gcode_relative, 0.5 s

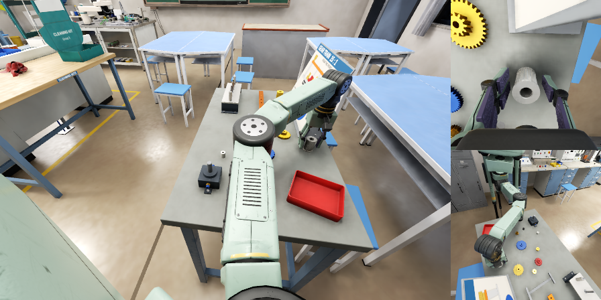R 881 61 33, 0 0 -100, 43 -90 0, 56. Base. Camera 226 45 495, 63 40 -67, 54 -84 0

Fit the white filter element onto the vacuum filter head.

G91 G1 X-0.1 Y0.5 Z0.6 A0.0 B0.0 C0.0 S10.6
